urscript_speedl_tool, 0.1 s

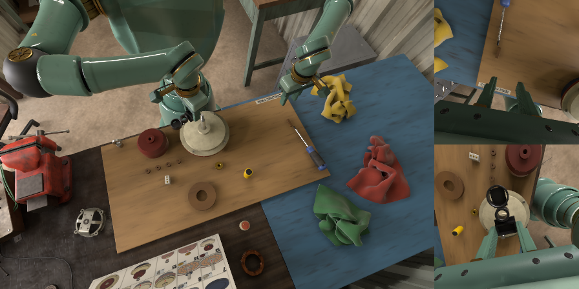R -76 579 345, -1 100 0, -63 0 78, 36. L 253 637 433, 0 100 0, -91 0 -41, 37. Base. Camera 801, 0 93 38, 100 0 0

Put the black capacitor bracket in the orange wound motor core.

speedl(in_tool([-0.170, -0.038, -0.028, 0.00, -0.01, 1.04]), a=5) # right
rq_move(255) # right
speedl(in_tool([0.000, 0.000, 0.000, 0.00, 0.00, 0.00]), a=5) # left
rq_move(169) # left
set_base([0.000, 0.000, 0.00])
